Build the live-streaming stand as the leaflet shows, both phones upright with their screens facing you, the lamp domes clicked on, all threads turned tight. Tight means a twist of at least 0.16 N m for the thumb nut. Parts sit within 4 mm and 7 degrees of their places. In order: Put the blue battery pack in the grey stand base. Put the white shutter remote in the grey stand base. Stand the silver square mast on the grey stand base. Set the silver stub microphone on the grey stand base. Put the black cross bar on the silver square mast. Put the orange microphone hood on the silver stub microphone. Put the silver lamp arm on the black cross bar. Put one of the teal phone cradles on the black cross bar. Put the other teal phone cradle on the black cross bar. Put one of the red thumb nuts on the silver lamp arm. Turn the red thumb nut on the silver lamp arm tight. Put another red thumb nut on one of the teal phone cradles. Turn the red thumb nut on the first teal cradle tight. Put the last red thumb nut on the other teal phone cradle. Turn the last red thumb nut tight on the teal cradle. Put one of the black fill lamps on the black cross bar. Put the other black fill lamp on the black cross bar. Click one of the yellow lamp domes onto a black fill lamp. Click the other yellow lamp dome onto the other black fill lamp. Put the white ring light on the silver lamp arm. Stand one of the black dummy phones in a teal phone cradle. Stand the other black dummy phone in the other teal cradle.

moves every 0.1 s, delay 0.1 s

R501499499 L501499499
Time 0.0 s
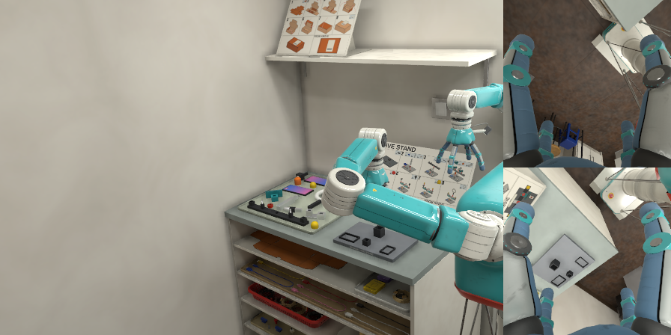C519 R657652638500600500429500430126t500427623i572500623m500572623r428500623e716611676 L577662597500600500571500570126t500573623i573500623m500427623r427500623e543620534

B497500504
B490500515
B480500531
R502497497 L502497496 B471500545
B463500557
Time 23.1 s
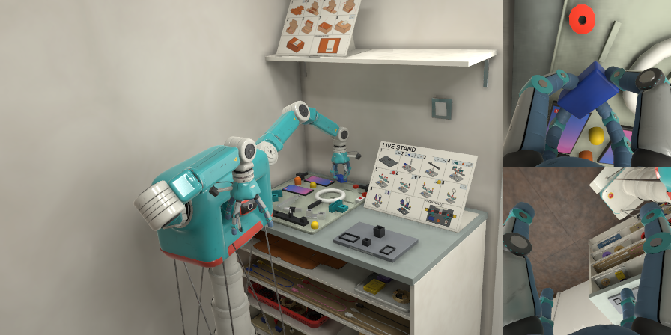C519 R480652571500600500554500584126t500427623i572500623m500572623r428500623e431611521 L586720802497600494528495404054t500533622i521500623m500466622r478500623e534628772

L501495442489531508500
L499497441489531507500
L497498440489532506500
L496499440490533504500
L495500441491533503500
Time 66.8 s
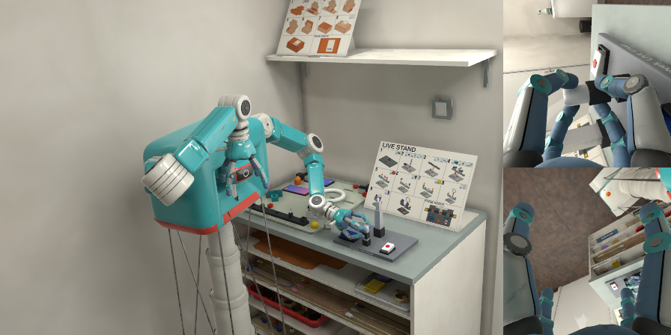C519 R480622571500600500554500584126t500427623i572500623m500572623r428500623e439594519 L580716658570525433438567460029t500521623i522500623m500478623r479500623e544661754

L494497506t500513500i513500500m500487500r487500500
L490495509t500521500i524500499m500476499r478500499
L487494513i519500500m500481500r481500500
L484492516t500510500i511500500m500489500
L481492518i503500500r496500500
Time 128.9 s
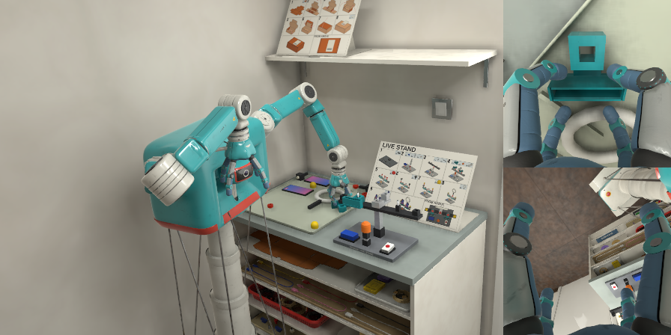C519 R480622571500600500554500584126t500427623i572500623m500572623r428500623e439594519 L574726751500600499430499429059t500536623i536500623m500464623r464500623e543609769

L499499500
hold
Lt500498500i498500500m500502500r502500500
Lt500495500i495500500m500505500r505500500
Lt500495500i495500500m500505500r505500500
Lt500494500i495500500m500505500r505500500
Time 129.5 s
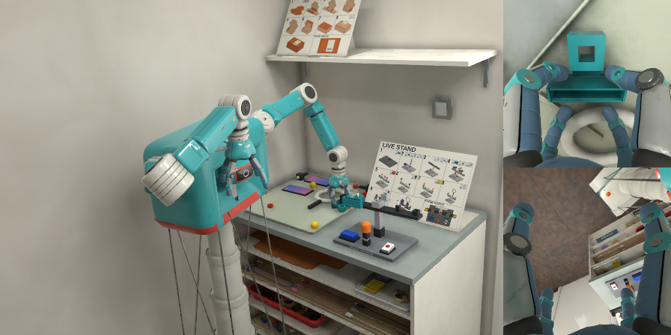C519 R480622571500600500554500584126t500427623i572500623m500572623r428500623e439594519 L574727751500600499430499429054t500533623i534500623m500466623r466500623e543609769

Lt500494500i495500500m500505500r505500500
Lt500494500i495500500m500505500r505500500
Lt500494500i495500500m500505500r505500500
Lt500494500i495500500m500505500r505500500
Lt500494500i495500500m500505500r505500500
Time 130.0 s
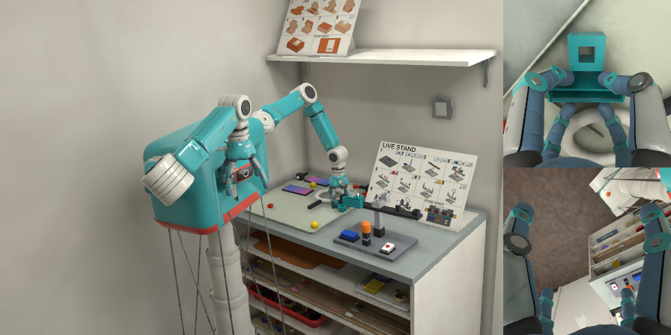C519 R480622571500600500554500584126t500427623i572500623m500572623r428500623e439594519 L574727751500600499430499429038t500524623i527500623m500473623r473500623e543609769

Lt500494500i495500500m500505500r505500500
Lt500494500i495500500m500505500r506500500
Lt500494500i495500500m500505500r506500500
Lt500500499i495500500m500505500r500500499
Li497500500m500501500r500500499
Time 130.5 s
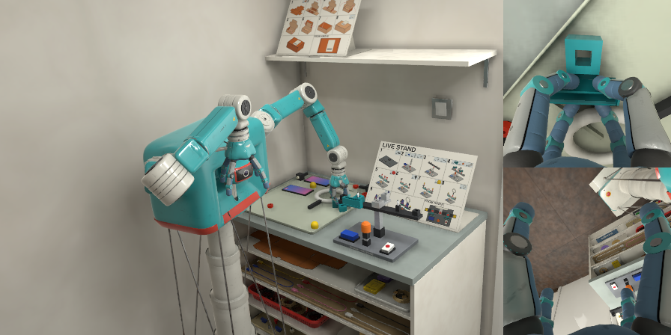C519 R480622571500600500554500584126t500427623i572500623m500572623r428500623e439594519 L574727751500600499430499429025t500517624i520500624m500479624r478500624e543609769

Lt500488494i486500493m500514493r516500492
Lt500476487i471500481m500529481r533500481
Lt500468477i461500466m500540466r542500466
L500496500i462500467r541500466
L500493500m500539467r541500466
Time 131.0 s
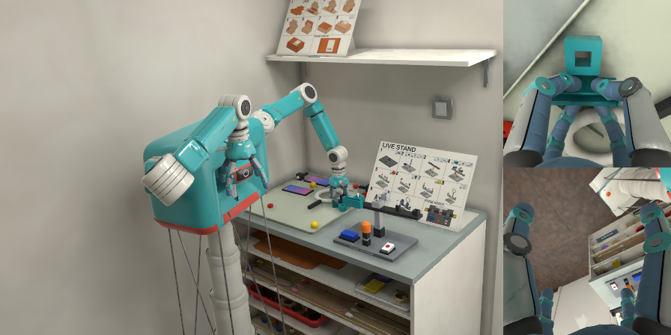C519 R480622571500600500554500584126t500427623i572500623m500572623r428500623e439594519 L574727751500600499430499429020t500515622i517500622m500482622r481500622e543609769

L499488500
L499482500
L503474493500493501500
L508466483500484501500
L513463472499476501500
